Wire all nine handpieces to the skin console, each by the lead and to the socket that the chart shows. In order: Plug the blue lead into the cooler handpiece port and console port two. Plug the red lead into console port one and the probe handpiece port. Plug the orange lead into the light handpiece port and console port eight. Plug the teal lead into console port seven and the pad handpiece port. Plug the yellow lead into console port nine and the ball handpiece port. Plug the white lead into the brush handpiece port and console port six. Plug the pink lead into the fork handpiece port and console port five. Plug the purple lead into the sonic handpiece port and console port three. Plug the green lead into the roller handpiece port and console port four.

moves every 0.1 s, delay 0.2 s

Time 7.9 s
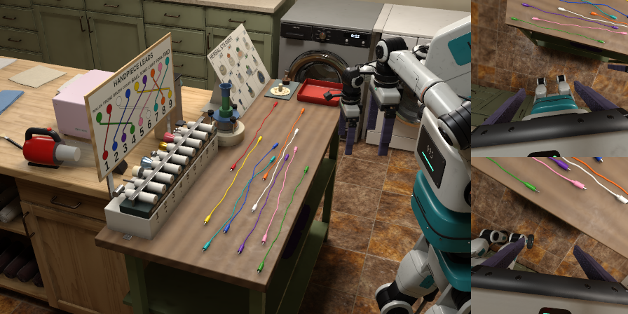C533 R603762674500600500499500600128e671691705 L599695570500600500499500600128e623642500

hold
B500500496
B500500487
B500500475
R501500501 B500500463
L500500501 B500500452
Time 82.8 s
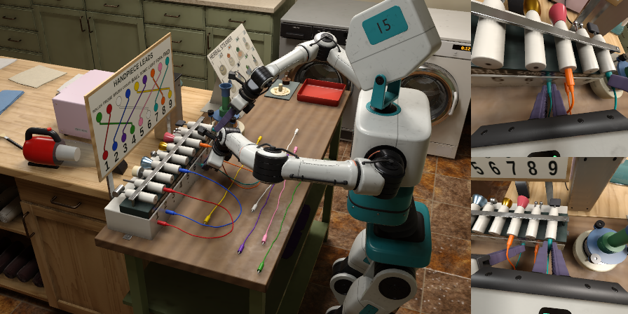C533 R484746674442581508534516593011e582683715 L474768648466577554530455584011e523697544

L500500499
L500500499
hold
hold
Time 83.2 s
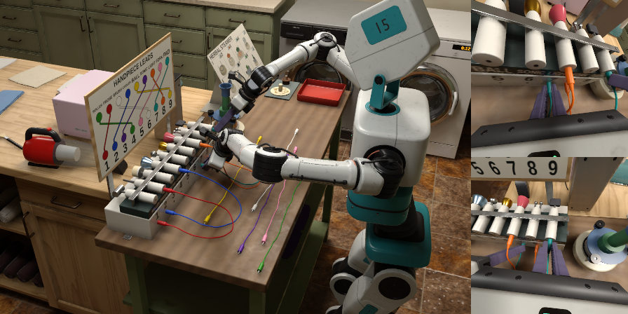C533 R484746674442581508534516593011e582682716 L474768648464576554530454584011e523697544

R500500499500500500510 L500500499500500500510
hold
hold
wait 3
R503496501500500500503 L503494496
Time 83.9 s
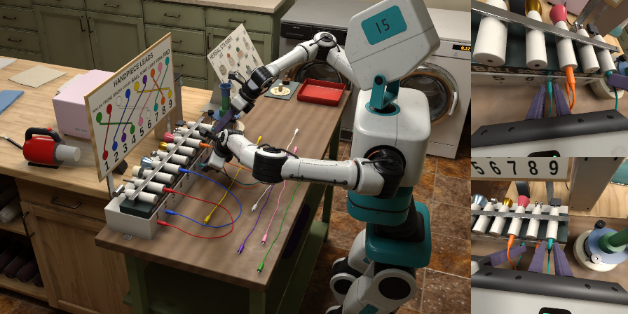C533 R484746674442581508534516593021e582682715 L474768648464576554530454584021e523697543

R509487500 L508484489
R516477498e512486504 L512473481
R522470497 L517465476
R528469500500501499500 L520462473
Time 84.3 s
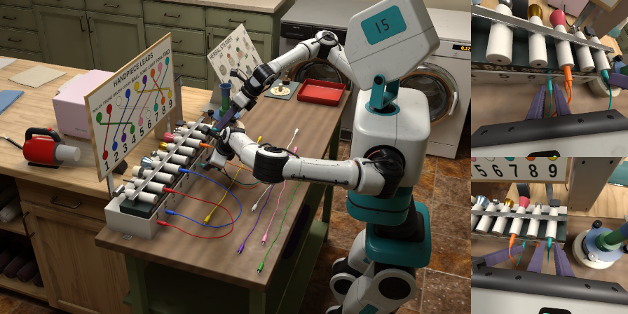C533 R487742674442581508534516593024e584681716 L476764644464576554530454584021e524695540

R533473505500503499500 L521461471
R534480513500507499500 L517466468498496499500
R533489521501512498500 L510475462496490498500e516479475
R532497525501515498500 L505484459495486498500e516480479
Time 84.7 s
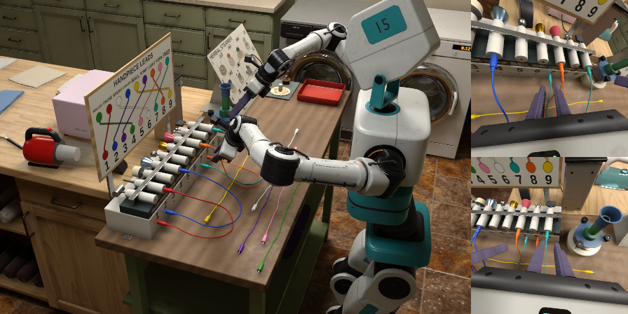C533 R500729675442581510537516591024e592675720 L485747632463576554529455584021e528685525

R532502527501516498500 L504490457494484498500e514484483
R531506528501516497500 L503493462494483497500e511486490
R531511527501516497500 L502495470494482497500
R527516525501516498500 L499498480494482498500
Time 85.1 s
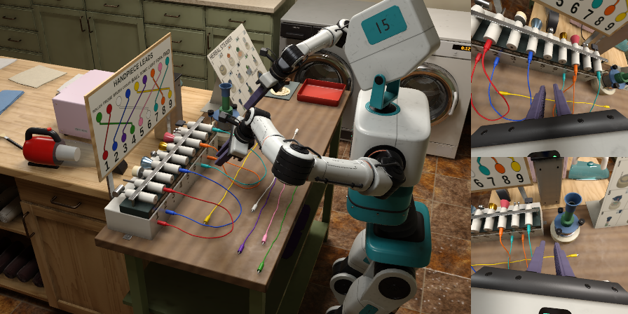C533 R515728686447582523557514581024e602674724 L487740614455580539509460591021e535677515

R521519523502516498500e505502504 L494501491494483498500
R513521519502515497500e496499499 L491503496494483498500
R505520515501515498500 L491504497494483498500
R501518511501516498500 L493503498494483498500
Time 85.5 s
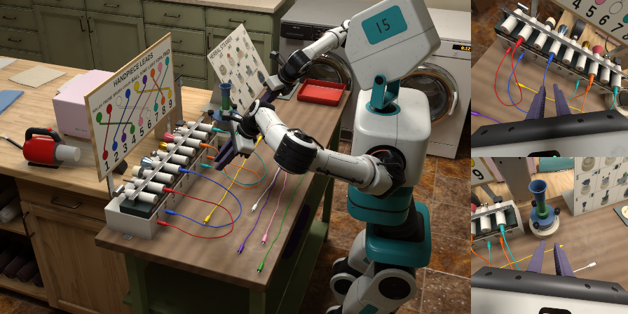C533 R526735696457583536575511565024e606675727 L486739606449584519483468593021e536672519

R498515508501516498500 L495502498494482498500
R497513506501515498500 L496501498494483498500
R498512505501515498500 L497501498494483498500
R498511504501515499500 L499501498494483498500
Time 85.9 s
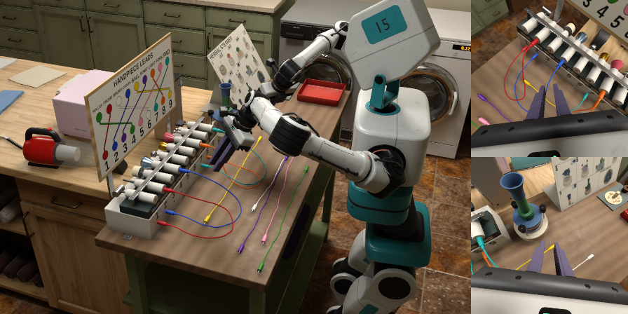C533 R526743701470583546589507546024e600675724 L483740605450586498457478588021e534668533

R498511503501515499500 L501500499495483499500
R499511502501515498500 L502500500495483499500
R500511501501515498500 L503500501494483498500
R500511500501515499500 L505500501494483498500
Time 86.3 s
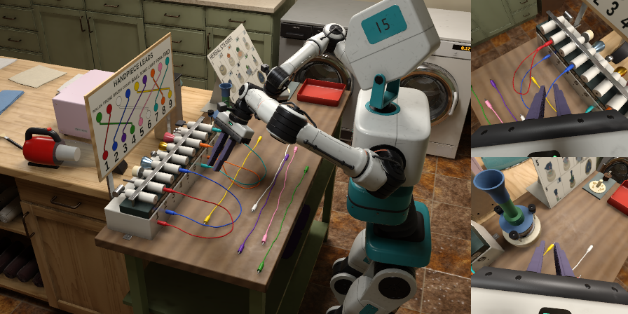C533 R525748703484583553597504523024e590676719 L483741605456587478435486575021e533668547

R500512499501515499500e483502485 L506499502495484499500
R501513499501515499500 L507500503494484499500
R502515500501515498500 L508501504494483498500
R501517502501512498500 L506504507495484498500
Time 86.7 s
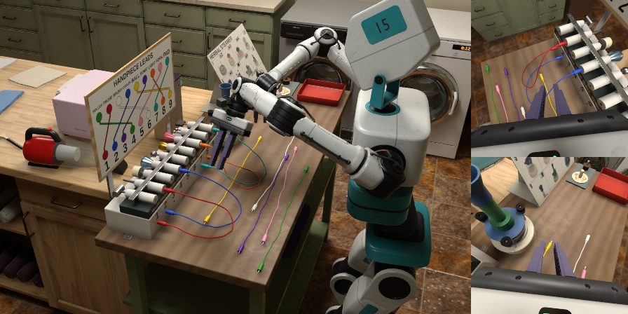C533 R525753703499583556600502500024e582677713 L485740605466585460417494556021e534671561

R498520504501507499500 L501509511496487499500
R498517504500503500500 L498512509497492500500
R499511504 L497511504498497500500
R499505502 L497508500
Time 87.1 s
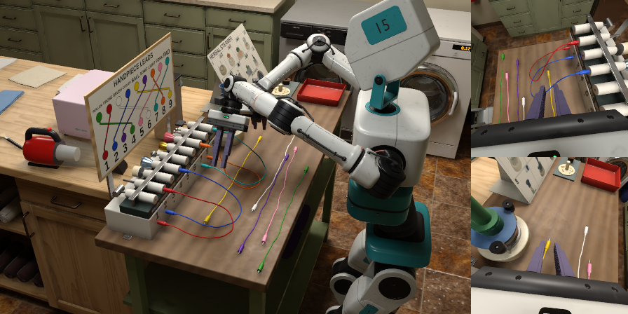C533 R525761704510582557599499484024e576682709 L487743609479582447407500537021e536679577

R499503501 L498505499
L499502499
hold
hold
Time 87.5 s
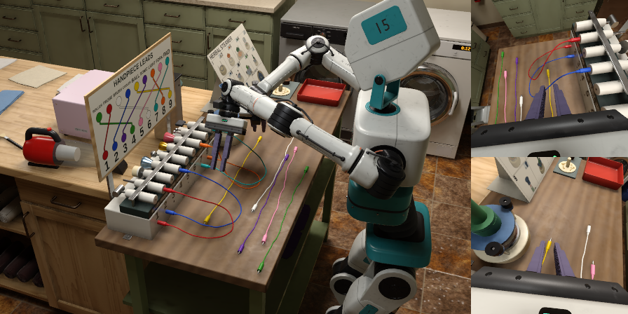C533 R525764705509582556599500484024e575683709 L486746609480582446406500535021e536683581

hold
hold
R501508505504501500500
R502516509507502499500
R501521508506502499500
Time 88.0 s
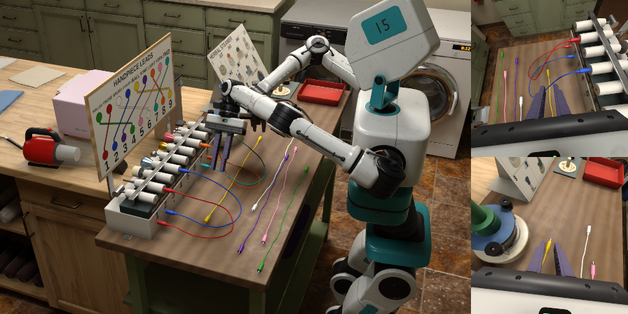C533 R525764705509582557599500484024e575683709 L486746609480582446406500535021e536683580

R500522504504501500500
R501520502
R500515500
R499508500
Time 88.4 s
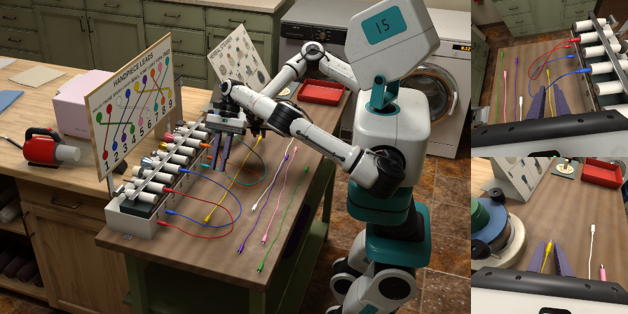C533 R525773708512577563598500481024e571688707 L486746609480582446406500535021e536683580

R500502500
hold
R500500500500500500476
R500500500
hold
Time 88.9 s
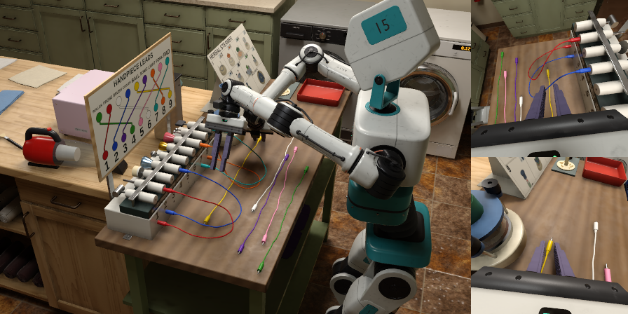C533 R525776708512577563598501481024e571690706 L486746609480582446406500535021e536683580

hold
hold
hold
hold
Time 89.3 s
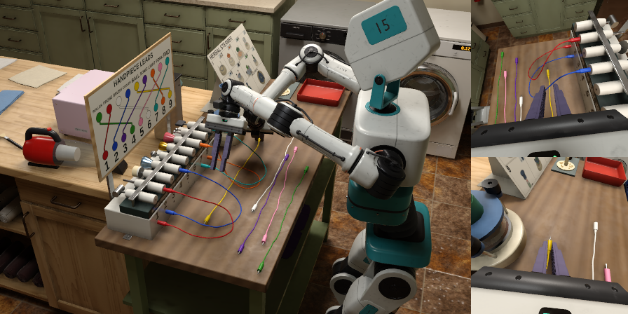C533 R525776708512577563598501481010e571690706 L486746609480582446406500535021e536683580

hold
R502489505 L502500504502500500500
R504479511 L504500508503500499500
R507476517 L506500511503501499500
R509478523 L507501514503501499500
R510480527 L507501515503500499500
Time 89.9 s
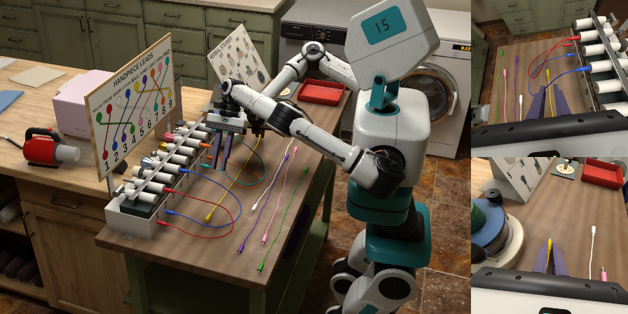C533 R526771710511577563598501482010e573688709 L487746611480583448406500535021e536683580

R511482528 L508502514503500498500
R511483529 L507502512
R511485528e520492513 L505501509502501500500
R508489523 L504500507
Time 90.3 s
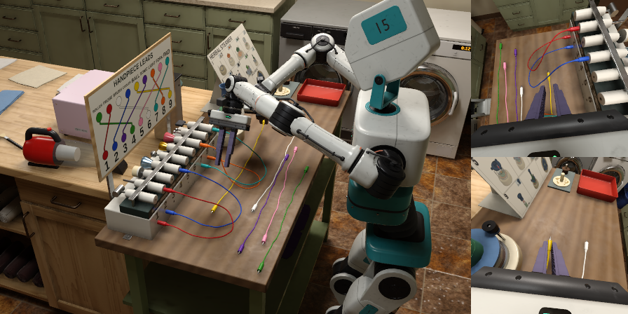C533 R531762722511577563598501482010e582683716 L490747617482586452407500536021e537684583

R505493515 L502499504
R502497504 L501500502
R499499496
R498499495
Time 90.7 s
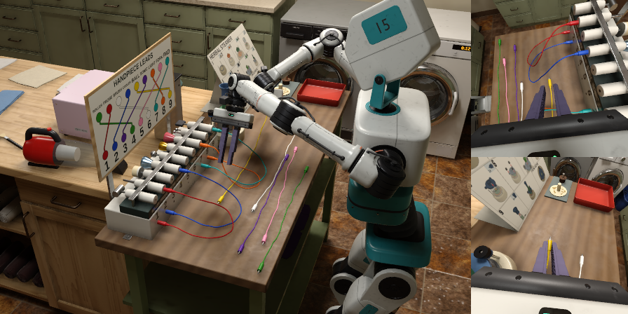C533 R534757732511577563598501481010e590681721 L492747620481587454407500537021e538684584

R499500498
hold
hold
hold
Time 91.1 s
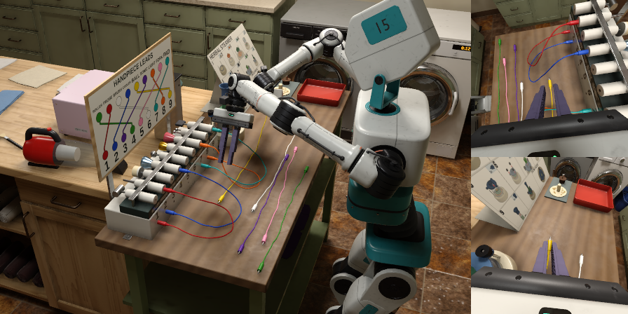C533 R534757730512577563598501481010e589681720 L492747620481587454407500537021e538684585

L498508492
L495517486
L494525484e491502487
L496531487500501499500
L497534490
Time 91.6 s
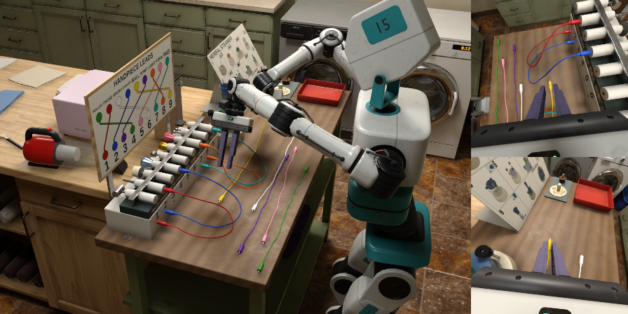C533 R534757730512577563598501481010e589681720 L491751617481587454407499537021e536684581

L497534491500501500500
L497532494
L498529496
L499523498
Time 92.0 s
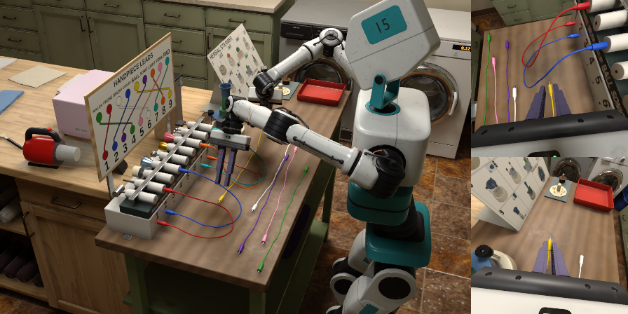C533 R534757730512577563598501481010e589681720 L489765612481586454408500538021e533688577

L500516499
L500508500
hold
hold
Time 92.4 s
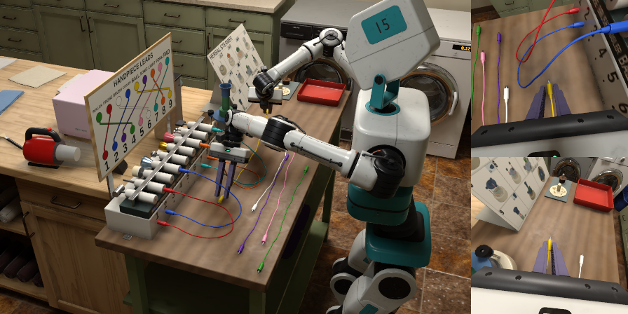C533 R534757730512577563598501481010e589681720 L489776611481587454408500538021e531694577

L500500500500500500479
hold
hold
hold
hold
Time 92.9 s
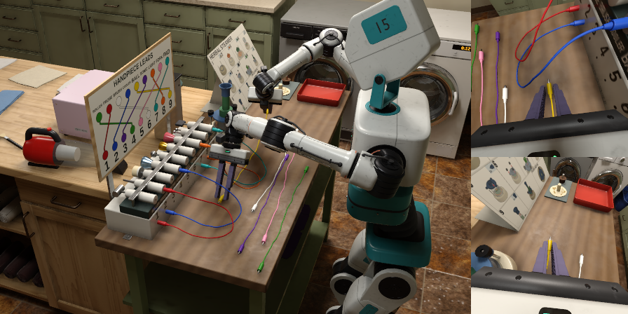C533 R534757730512577563598501481010e589681720 L489777611481587454408500538012e531694577

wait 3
R498490497500497501500 L502487505
R496481493499494502500 L505473511
R494480491498490503500 L508462515
R492484489497486504500 L511456515500501500500
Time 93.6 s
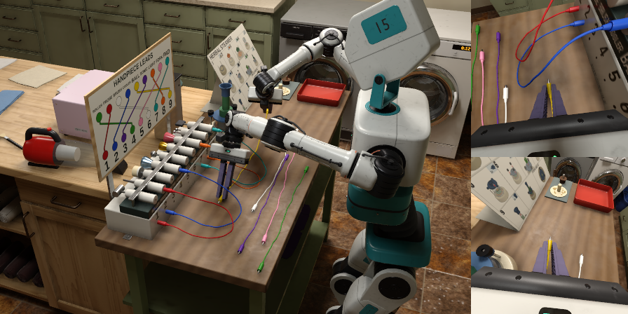C533 R534755730510577564599501483010e590680721 L489774612481587454408500538011e532693578

R492487486497485505500 L513456508500504500500
R495489485497485505500 L515460500501508500500
R496491483497484505500 L510470496501513500500
R497492481497484505500 L504480497501516500500
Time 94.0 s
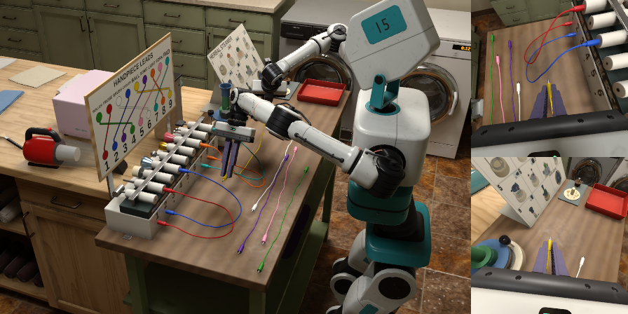C533 R531748725493579561600507502010e597677723 L494756617479587455409500541011e535684579

R499494480497485505500 L502485498502517500500
R499494478497485505500 L502486497502518500500
R500494476497484505500e519502507 L503487496502518500500e502482475
R502495475497484505500e519503507 L504489495502517500500
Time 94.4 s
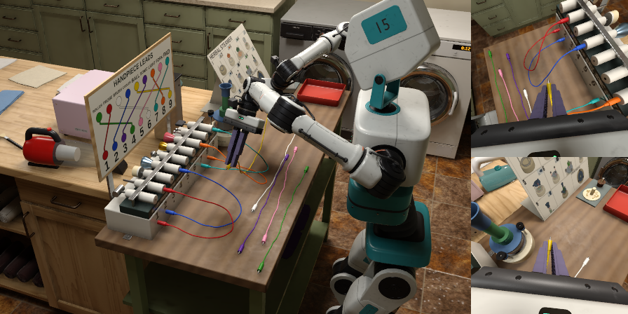C533 R529744717472580553595516526010e605677727 L496745616469587463421498561011e535673569

R504496474497484505500e519506508 L504489495502517501500
R504497473497485505500 L503490495502518501500
R504499471497485505500 L501490494501518500500
R503501470497484505500 L500491493501517500500
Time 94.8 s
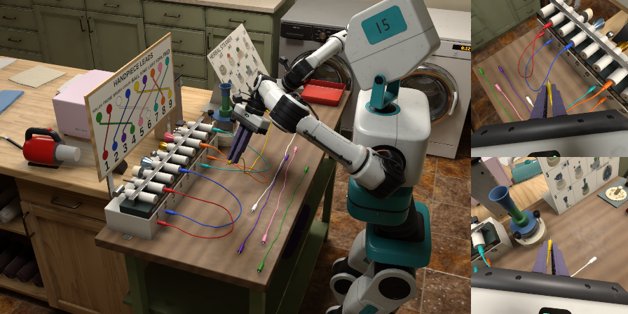C533 R530742705454579541584524548010e614679731 L498740614459588476441494581011e536666557

R495508471497484505500 L496492493502517500500
R486514472497484505500 L493494493502518500500
R476515473497484505500 L487497494502518501500
R470513475497484505500e489506500 L483498496502518501500
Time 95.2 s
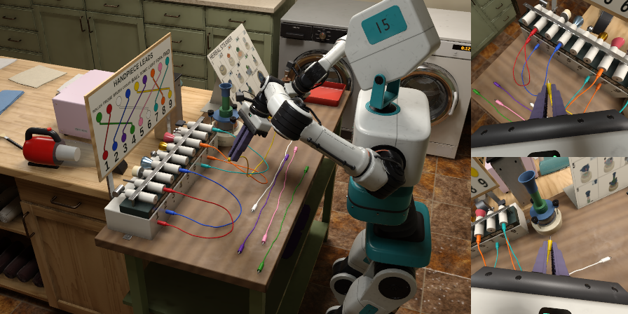C533 R530743692440576525568533565010e618683733 L498736611454588491466492594011e536664544

R469512477497484505500e489504499 L480500500502518500500
R469512477496485505500e488505499 L477502504502518501500
R467514479497486505500 L476504507502518501500
R465519483498488504500 L476506510502518501500
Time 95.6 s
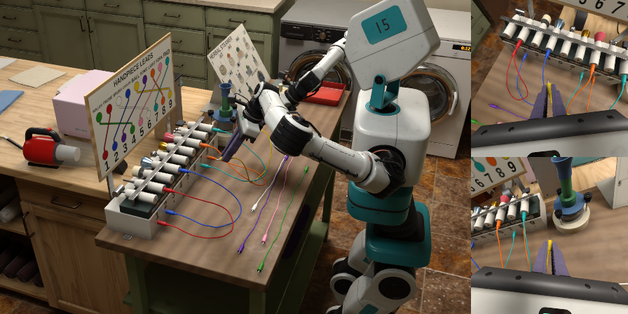C533 R518749681431572506548540578010e613686733 L491735610453588507493489599011e535668531

R463524489 L477508513502517501500
R463528496499498501500 L478510514502517501500
R468526499 L476515513502514501500
R474521499 L475519511502509501500
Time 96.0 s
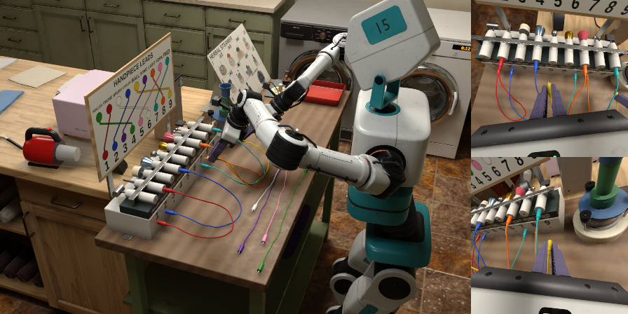C533 R503757673427568492533545583011e602689730 L480738614456587522521486597011e531675527

R483513500e484504492 L482516507501504501500e495509507
R491507500 L490510504
R496502501 L496504502
R498501500 L499502501
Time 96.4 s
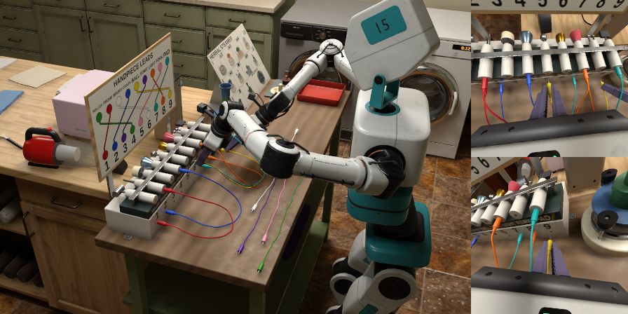C533 R491767673427568491532545583011e592693726 L470745619460586530535484592011e528682530

R498501500
hold
L500500500
hold
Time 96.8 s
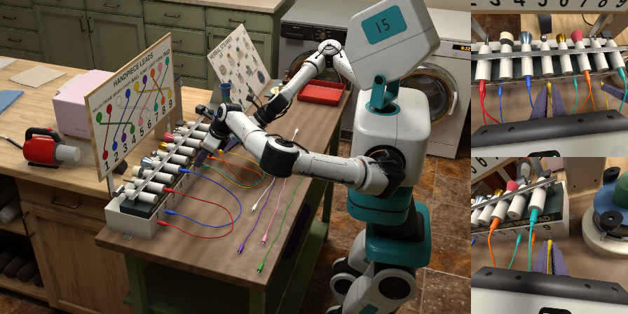C533 R490768673427568491532545583011e591694726 L469746620459586530535484592011e528683531

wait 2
R498499501 L498500502
R495499502500501501500 L495501504500501501500
R493499502 L494501504
R493500502 L493500503
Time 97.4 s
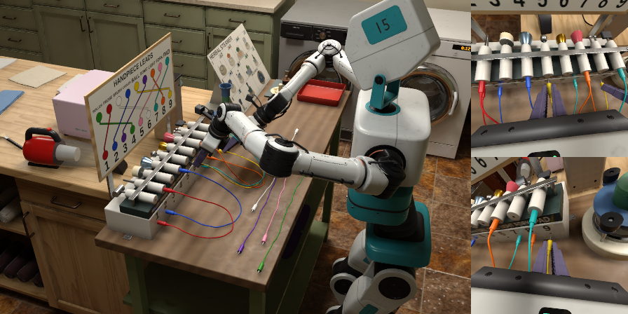C533 R489767673427567491532546583011e591694726 L469746620459586530535484592011e528683531

R492500503 L491498503
R490499505 L490498503
R489498505 L488498504
R488498506 L487498504
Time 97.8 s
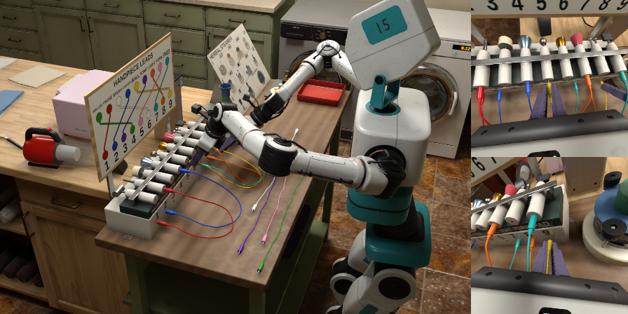C533 R486767674427567491532546583010e589694725 L466746621459586530536484592011e527684534

R488498506 L487498504
R486498507 L485498505
R486497507
R490498505
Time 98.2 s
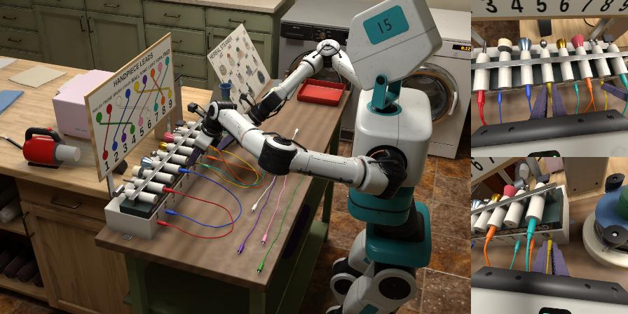C533 R485767675428569490532546583011e588693724 L464746622460587530536485592011e526685537

R495499503 L494499502
R499500501501501502500 L499500500
R500500500 L500500500
hold
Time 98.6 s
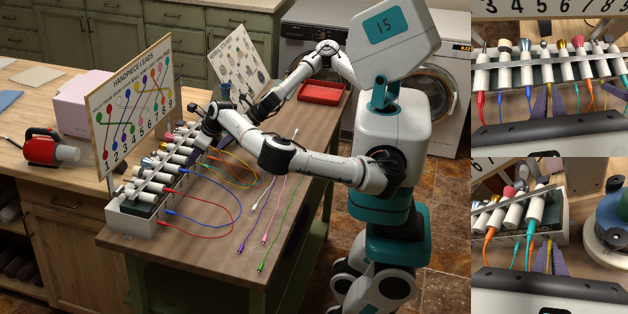C533 R484767675427568491532546583011e588693724 L464746622460586530536485592011e526685537

hold
R500500501500500500510 L499500500500500500510
hold
hold
hold
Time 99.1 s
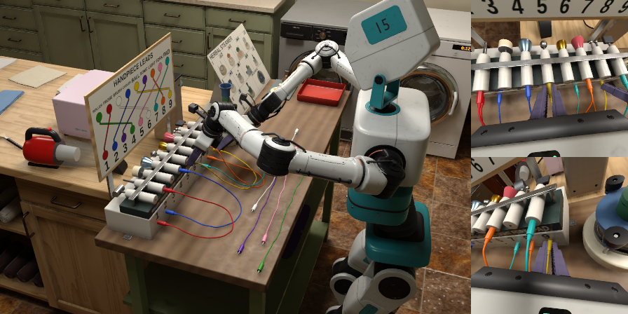C533 R484767675427567491532545583011e588694724 L464746622459586531536484592011e526685535

hold
hold
R506495500 L504494498
R516486501 L509483494
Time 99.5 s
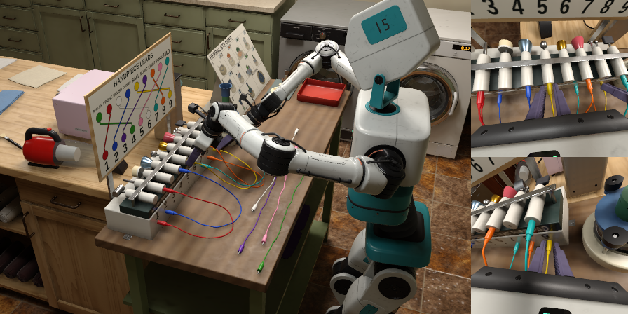C533 R484767675427567492532545583021e588694724 L463746622459586531536484592021e526685535

R527475503e524485511 L515470491
R535467504 L521460489
R539464505 L523459488500497500500
R539464506500501499500 L523466490499491500500
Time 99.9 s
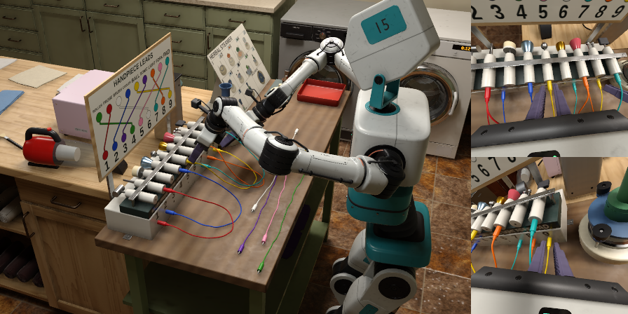C533 R491761676426567492532546583021e594690727 L467739620459586531536484592021e528681532

R535470511501505498500 L520475493498486500500
R529482519501512496500 L516485494497484500500e510478511
R524490525501517494500e512489499 L514494495497483499500
R523492526502518493500 L514499497498482499500
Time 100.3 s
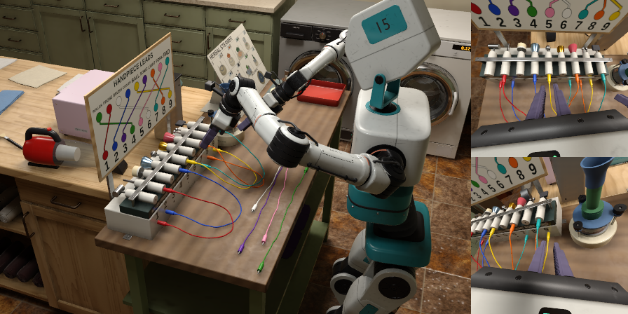C533 R507746679427568494535545582021e611686733 L477723615454586524524486596021e533671528

R523492525502518493500 L514502498498482500500
R524492524501518493500 L514505498497482500500
R525491523501518493500 L515507499497482500500
R525489521502518493500 L515509499498482500500
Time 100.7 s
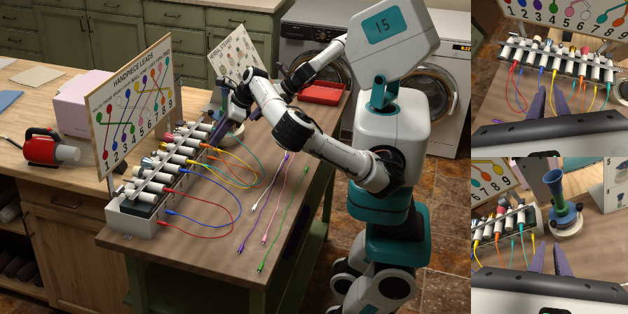C533 R518742690434574514559539570021e616682732 L483722614450586508497489599021e536664535

R521490518502518493500 L516511499498482500500
R514495517502519493500 L517513498497482500500
R511503517502519493500e484484489 L517514498497482500500
R513512518502518493500e485490491 L518515498498482500500
